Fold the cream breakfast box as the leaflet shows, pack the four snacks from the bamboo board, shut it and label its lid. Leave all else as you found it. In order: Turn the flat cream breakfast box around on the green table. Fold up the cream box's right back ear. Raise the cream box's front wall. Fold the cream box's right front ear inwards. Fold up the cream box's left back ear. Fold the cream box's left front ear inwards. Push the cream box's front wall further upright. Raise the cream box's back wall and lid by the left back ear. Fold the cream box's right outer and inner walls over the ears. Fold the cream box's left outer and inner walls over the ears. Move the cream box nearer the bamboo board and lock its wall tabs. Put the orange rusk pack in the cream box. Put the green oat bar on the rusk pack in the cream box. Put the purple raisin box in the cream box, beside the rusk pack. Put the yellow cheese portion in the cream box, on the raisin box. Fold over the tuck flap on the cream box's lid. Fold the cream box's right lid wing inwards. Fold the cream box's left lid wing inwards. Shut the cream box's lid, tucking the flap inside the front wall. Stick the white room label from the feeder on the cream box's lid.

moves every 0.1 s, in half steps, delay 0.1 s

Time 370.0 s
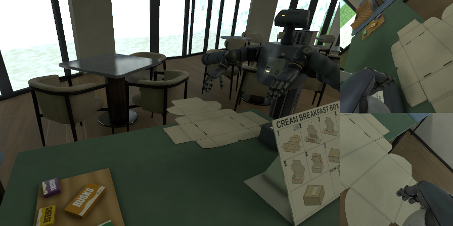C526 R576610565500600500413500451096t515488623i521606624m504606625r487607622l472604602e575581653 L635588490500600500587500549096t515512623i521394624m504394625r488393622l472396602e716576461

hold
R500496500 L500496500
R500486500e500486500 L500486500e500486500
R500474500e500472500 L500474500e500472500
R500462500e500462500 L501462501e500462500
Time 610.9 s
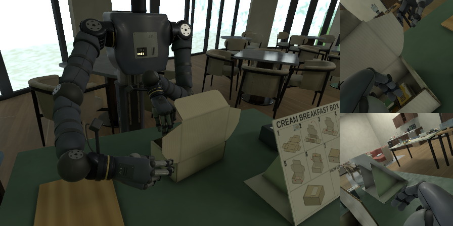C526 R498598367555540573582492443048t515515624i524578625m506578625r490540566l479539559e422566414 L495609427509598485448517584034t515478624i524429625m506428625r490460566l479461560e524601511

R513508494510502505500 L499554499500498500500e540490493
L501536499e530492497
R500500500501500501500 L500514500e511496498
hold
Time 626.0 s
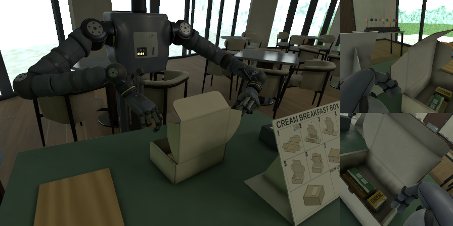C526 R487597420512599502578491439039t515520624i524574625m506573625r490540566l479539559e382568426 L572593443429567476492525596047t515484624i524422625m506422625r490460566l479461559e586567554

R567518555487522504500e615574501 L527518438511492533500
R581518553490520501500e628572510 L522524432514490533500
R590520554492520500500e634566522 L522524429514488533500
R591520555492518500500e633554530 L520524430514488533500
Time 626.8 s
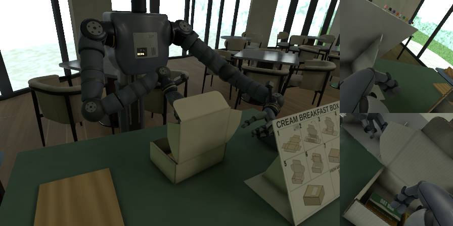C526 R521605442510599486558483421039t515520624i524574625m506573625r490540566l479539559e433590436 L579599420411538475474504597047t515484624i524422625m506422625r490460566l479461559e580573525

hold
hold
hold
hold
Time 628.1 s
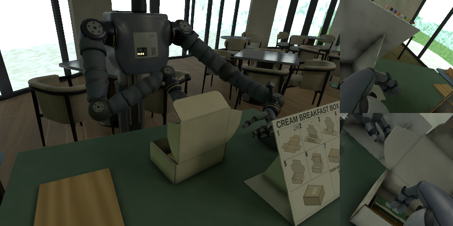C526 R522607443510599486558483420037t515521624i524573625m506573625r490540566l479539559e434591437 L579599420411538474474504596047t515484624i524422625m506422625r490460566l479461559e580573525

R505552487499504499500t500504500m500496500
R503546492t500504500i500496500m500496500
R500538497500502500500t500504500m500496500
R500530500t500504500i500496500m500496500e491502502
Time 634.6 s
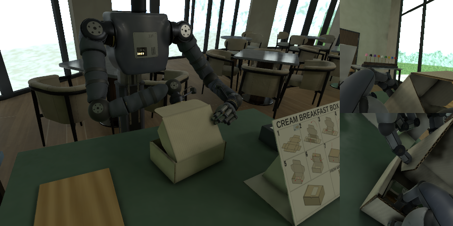C526 R523622441499600500557501418000t515539624i524550624m504551624r490544555l478542551e434592439 L544597431426546451483558580050t515486624i524420626m506421625r490460566l478461560e565592551

Li499506499m500502500
Lt501497500
R500500500500500500500 Li499506499
hold
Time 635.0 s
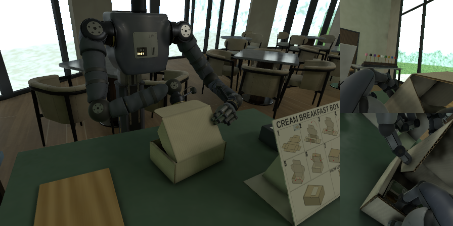C526 R523622441499600501557501418000t514539624i523551624m504551624r490544555l478542551e434592439 L544597431426546451483558580048t514485624i524422626m506422626r490460566l478461560e565592551

hold
hold
R500500500500500500500i497487494 Lm501501499
hold
Lt502498501
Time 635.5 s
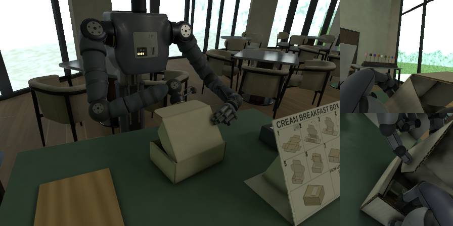C526 R523622441498600501557502418000t515539624i526551624m504551625r490544555l478542551e434592439 L544597431426546451483558580048t515485624i523422625m507422625r490460566l478461560e565592551

hold
Rt501527487i496492496m501490494 Li500505499m500499500
Rt500508497i498498499m500497498 Lt501498500
Rt500499500i500501500m500501500
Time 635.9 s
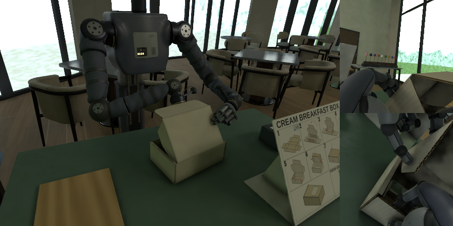C526 R523622441498600501557502418000t515538624i525551624m506551625r490544555l478542551e434592439 L544597431426546451483558580047t515484625i524422625m507422625r490460566l478461560e565592551

Rt500498500i501502500m498502500
Rt500498500i501503500m499503500
Rt500497500i501505500m499505500
Rt500488500i501514501m500514501r500499502l500499501 Li500504500
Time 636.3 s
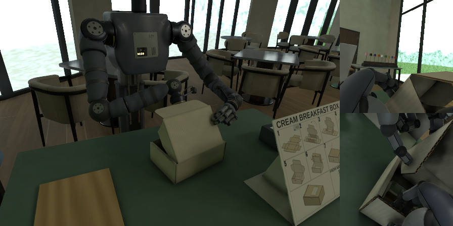C526 R523622441499600501557502418005t515534625i526554624m504555625r490543555l478542551e434592439 L545597431426546451483557580047t516485625i524423625m507422625r490460566l478461560e565592551

Rt501486499i501514501m501514501r500498506l501498505 Lt500498499
Rt500491500i498511501r500498505l501498504
Rt500498500m502505500r500498508l501499506
Rr500499508
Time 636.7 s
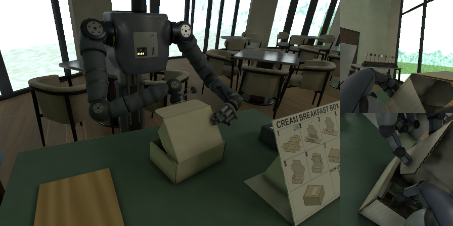C526 R523621441499600501557501418031t515523624i525568625m505568626r490541560l478540555e434592439 L545597431426546451483558580047t516484624i524422625m507422625r490460566l478461560e565592551

Ri499501500l501499504 Lt500498500
Rr499500509l500500502 Li500503500
R497514497499502499500r499500507
R496520496496502496500r499500507l500500501 Lt500499500
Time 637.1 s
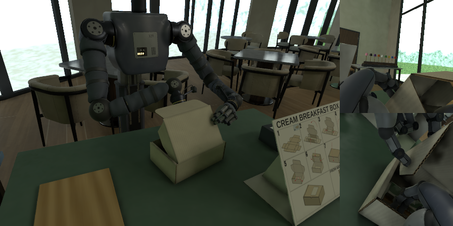C526 R524621441499600499557500418030t515524624i524569625m506569625r490540563l478539559e434592439 L545597431426546451483558580047t515484624i524422626m507422625r490460566l478461560e565592551

R494518497492502491500r500501508
R492514500488500490500 Lt500499500i499504500
R489508502481500485500r500501508
R487498504474500480500r500501508
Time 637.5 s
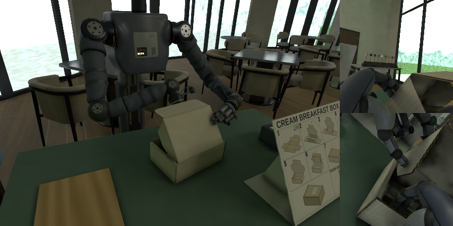C526 R524620441507599488556486418030t515524624i524569625m506569625r490540567l478539560e431593440 L545597431426546451483558580047t515484624i523422626m507422625r490460566l478461560e565592551

R484488506471500477500
R484480509470498476500e470504500 Li500503499
R484470515470496476500r500500501e472500496
R481468518473496479500r500500497
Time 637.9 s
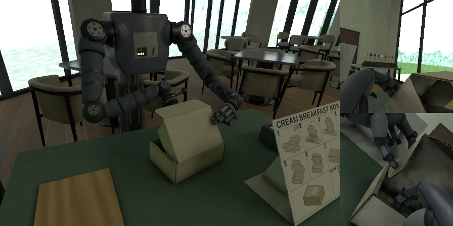C526 R521615442523592467553460425030t515524624i524569625m506569625r490541573l479539560e425594440 L544597431426546451483558580047t515484624i523422625m507422625r490460566l478461560e565592551

R473466524479494486500 Lt499499500
R465464530489492494500r500500497
R462460532503488503500r500500498
R463456531514488512500r500500498e491490487
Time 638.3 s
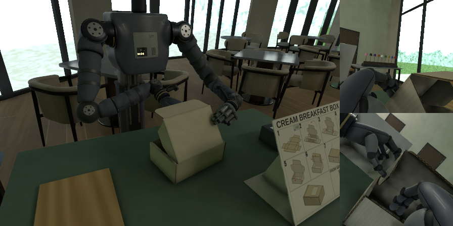C526 R514607448530587462555451432030t515524624i524569625m506569625r490541569l479539560e419594440 L544597431426546451483558580047t515484624i524422625m507422625r490460566l478461560e565592551

R471450524522488518500r500500498e509488483
R475446517526490522500r500500498e526488484 Li500502500
R481440512527492524500e547488487
R488436508526494525500e561486490
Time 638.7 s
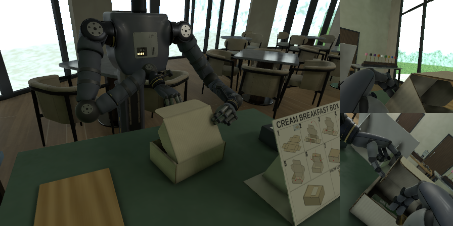C526 R508596453519596480565473430030t515524624i524569625m506569625r490541567l479539560e424592437 L544597431426546451483557580048t515484624i524422625m507422625r490460566l478461560e565592551

R496448504520496519500e557488494
R503462503514496512500e546456458 Lt501500500
R501470501510498508500e538400405
R497472497508500509500e533378400
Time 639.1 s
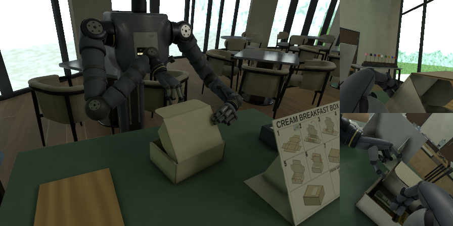C526 R508587454509599492570488429030t515524624i524569625m506569625r490541567l479539560e435581427 L544597431426546451483558580048t515485624i524422625m507422625r490460566l478461560e565592551

R495474494509502510500e524400432
R497474497509502510500e520428460
R500482500507500507500e512462481
R500492500
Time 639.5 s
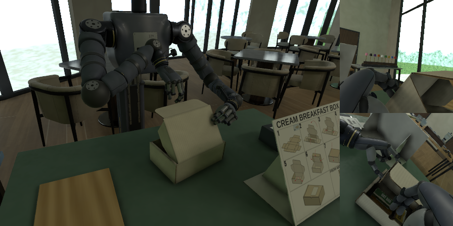C526 R507582454502600497570496428030t515524624i524569625m506569625r490541567l479539560e439565416 L545597431426546451483558580048t515485624i524422625m507422625r490460566l478461560e565592551

hold
hold
hold
hold
R507482496500498500500t500493500i500507500m500508500e506476489 Lt499500500
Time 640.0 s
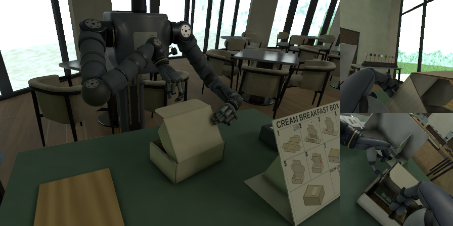C526 R507581454502600498570497428030t515524624i524569625m506569625r490541567l479539560e439565416 L545597431426546451483558580048t515485624i524422625m507422625r490460566l478461560e565592551

R515466489499496499500t500487500i500513500m500513500e511450479
R521466478497496497500e504440475
R527476470496498496500e496444474
R532486460495500494500e488442475
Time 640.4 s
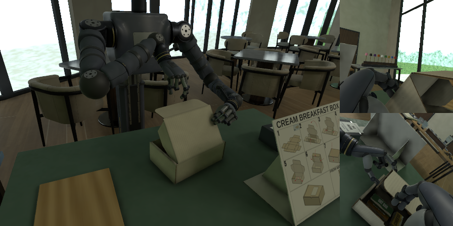C526 R511575450504600496571494430055t515512624i524582625m506582625r490541567l479539560e440553412 L545597431426546451483558580048t515485624i524422625m507422625r490460566l478461560e565592551

R535494455495500494500e485452481
R535500452493500493500
R535504452492500491500
R532508458492500491500
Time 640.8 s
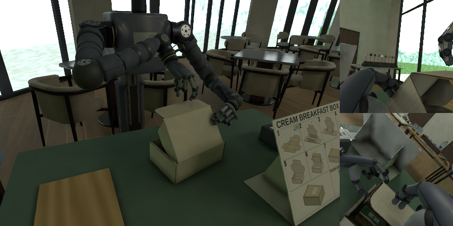C526 R519575439509599491571487431056t515511624i524582625m506582625r490541567l479539560e437547409 L545597431426546451483558580048t515485624i524422625m507422625r490460566l478461560e565592551

R529512463493500493500
R523516471495500494500 Lt501499500
R514520482495500494500
R505524493 Lt501500501
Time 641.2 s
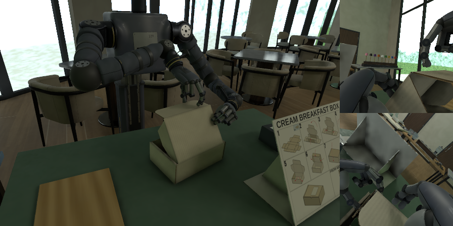C526 R524578433513598486570481431060t515507624i524582625m506582625r490541567l479539560e436549409 L545597431426546451483558580048t515484624i524420625m507422625r490460566l478461560e565592551

R499528501497500497500t500505500
R494534508t500504500i500499500m500499500e491514502
R491540511t501510500i499496500m500498501r500500498l500500499 Lt501499500
R495528507t501517499i499493500m500494500r500500497l501500497
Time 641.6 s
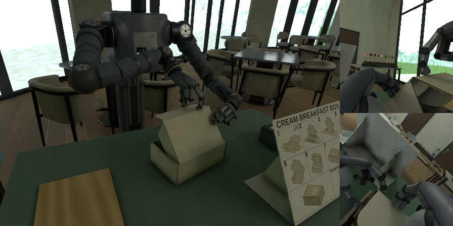C526 R523583435515598484570478432060t514506624i524582625m506581624r490541567l478539560e434552410 L544597431426546451483558580048t514486625i524424625m507422625r490460566l478461560e565592551

Rt502523498i499491499m500492499r500500497 Li500499500
Rt501521498r500500497l501501497 Lt502498499i500498500
Rt501518499i500494499m500494499r500500497l501500497
Rt501507499i500499500m500500501r500500497
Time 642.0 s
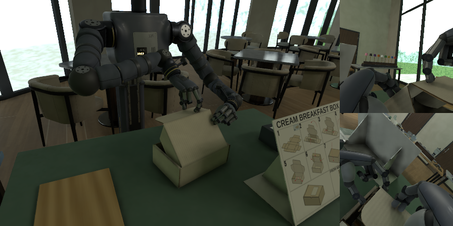C526 R523585435515598485570479432044t514516624i523576625m506574624r490541563l479540556e434553410 L544597431426546451483558580048t515485624i523422625m507421625r490460566l478461560e565592551

Rt501502500i500502501m500503501r500500497l500500498
Rt501499500i500503501m500504501r500500497l500500498 L517498501495504494500
Rt501498500m500505501l500501499 L544496501488510484500
Rt500495500i501506500m500506501r500500506l500500506 L558494496486514475500
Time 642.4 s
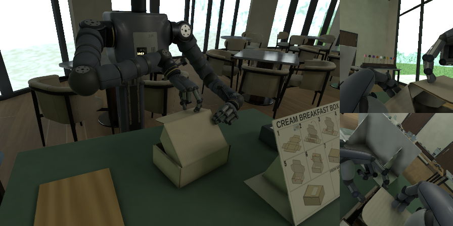C526 R523585435515598485570479432047t515516624i523578625m506578624r490540559l479540553e434553410 L549597431427548452489562578048t516484624i523422625m507421625r490460566l478461560e565591549

Ri501506500m500506501 L553492490490518471500t499500500
Ri501506500m500507501 L536494489494516476500
Rm500507501 L517498495
Ri500501500
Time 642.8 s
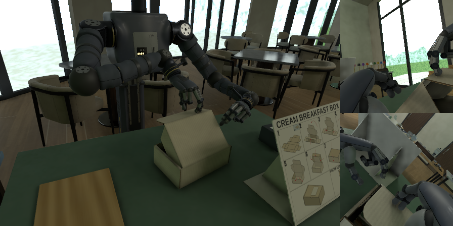C526 R523585435515598485570479432056t515512624i524584625m506582625r490540566l479539560e434553410 L557596430430556456507566574048t515484624i523422625m507421625r490460566l478461560e569588542

Ri500499500m500504501
R500500500500500500500i500498500 L500500500500500500500
Rm500503501
hold
Rm500502501
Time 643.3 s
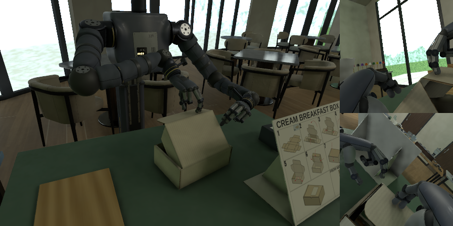C526 R523585435515598484570478432056t515512624i524582625m506584625r490540566l479539560e434553410 L557596430430557456507566574048t515484624i523422625m507421625r490460566l478461560e569588542

hold
Rm501501501 L504500496499504496500
L516498488499512484500
L526496481500518473500
Rm500500501 L531494480500520470500
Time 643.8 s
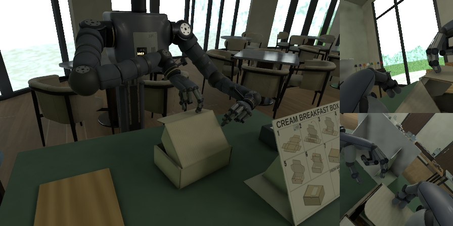C526 R523584435515598484570478432056t515512624i524582625m506584626r490540566l479539560e434553410 L559596429432562459516566573048t515484624i523422625m507421625r490460566l478461560e572585537

L526496479501520469500
L522500474504520469500
Rm500501500 L517506468507520469500
L506512462510520469500
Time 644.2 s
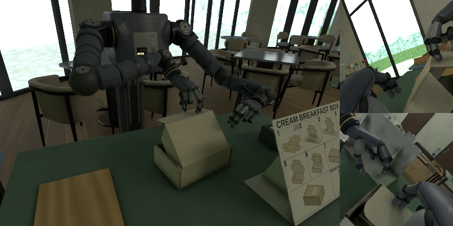C526 R523584435515598484570478432056t515512624i524582625m506583626r490540566l479539560e434553410 L565596424443576470541558570048t515484624i523422625m507421625r490460566l478461560e577577524

L498518456511518468500
L494522452514516468500
L490526450514514468500
L487528450516514470500
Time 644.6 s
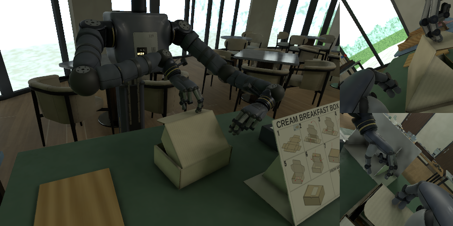C526 R523585435515598484570478432056t515512624i524582625m506583626r490540566l479539560e434553410 L565601415459590485562540568048t515484624i523422625m507421625r490460566l478461560e575568508

L484530453514514471500
L481534458512512475500
L477540469509508481500
L473542482506504486500
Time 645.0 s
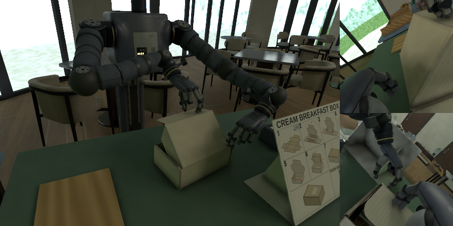C526 R523585435515598484570478432056t515512624i524582625m506583626r490540566l479539560e434553410 L561608406476597498574520564048t515484624i523422625m507421625r490460566l478461560e568561493

L471542492503502492500
L472540502502500496500
Rm501500500 L478532506501500499500
L487518506
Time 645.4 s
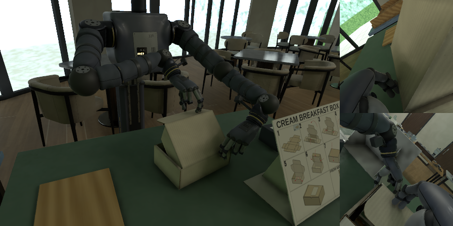C526 R523585435515598485570478432055t515512624i524582625m506581625r490540566l479539560e434553410 L556617405482598500576514564047t514484624i523422625m507421625r490460566l478461560e565564493

hold
Lt502501501i502499501
Rm500504500
R504504496499500499500m500504501
R512510484495502494500 Lt502500500
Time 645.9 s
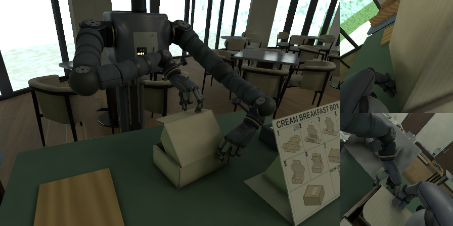C526 R523585435515598484570478432055t515512624i524582625m507580624r490540566l479539560e434553410 L555618405482598500576514564048t514485625i523422626m507421625r490460566l478461560e565565493

R518516475489504491500m500505501
R518526473485502489500 Li502499500
R518534475481502491500i500503500m499508502 Lt503500500
R518536473478502493500m499513504
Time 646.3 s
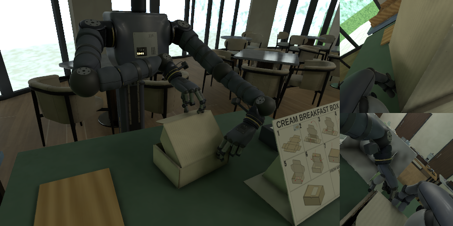C526 R526587431522594475567467434055t515511624i524582625m507579624r490540566l479539560e434556411 L555618405482598500576514564048t515485625i524422626m507421625r490460566l478461560e565565493

R521524478473498495500m500501500 Lt501500500i501498500
R521516478469498499500m500497499e520500504 Lt499500500
R518510481472498502500e522494504
R512504486484498501500t500503501m500498500
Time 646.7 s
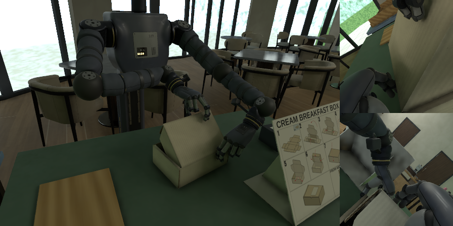C526 R531592425524586455567452443059t515509624i524582625m506583625r490540566l479539560e438557412 L555618405482598501576514564048t515485625i524421626m507421625r490460566l478461560e565565493

hold
R502502496499500499500t501506501 Li501500499
hold
Rt501508500
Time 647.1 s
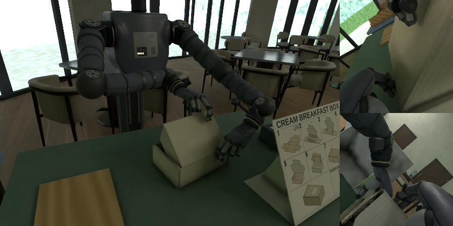C526 R532591425524585454567451444060t515508625i524582625m506583625r490540566l479539560e438556412 L555618405482598501576514564048t515485625i524421625m507421625r490460566l478461560e565565493

R500510497
R496522501t501509500
R493532504499498499500t501509500
R493536504497498497500 Li501500501
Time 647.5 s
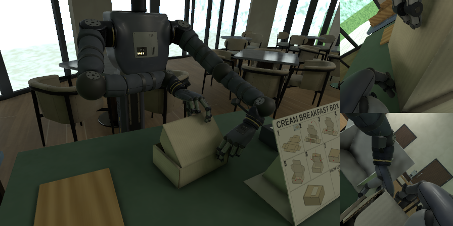C526 R530595426524585454567451445058t515510624i524582625m506583625r490540566l479539560e437558413 L555618405482598501576513564048t515485625i524421625m507421625r490460566l478461560e565565493

R493536504t501509500
R494532503497500497500e496514504
R496530504e498510504
R496528504
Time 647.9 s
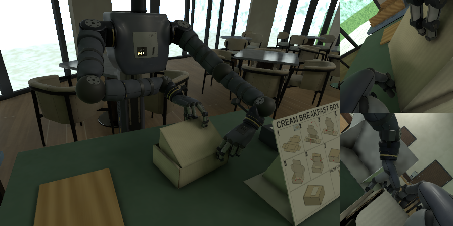C526 R529601428525584452567449446055t515512625i524582625m506583625r490540565l479539560e437562414 L555618405482598500576514564048t515485625i524421626m507421625r490460566l478461560e565565493

R496526504
Rr499500502
R500508497t500505499r499500503
Ri500497501
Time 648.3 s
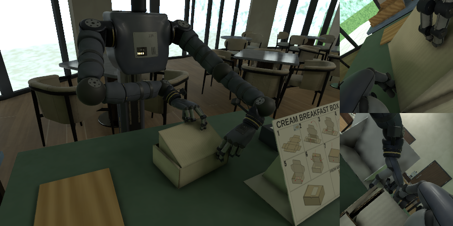C526 R528604429526584452567449446056t516513625i524584625m506583625r490540565l479539560e436563415 L555618405482598501576514564048t515485625i524421626m507421625r490460566l478461560e565565493

Rr500500503
Rt499505500i500496501
Rt499501500i500499500m500503500
R499500499511502506500t499491500i500510500m500512500 Li502501500
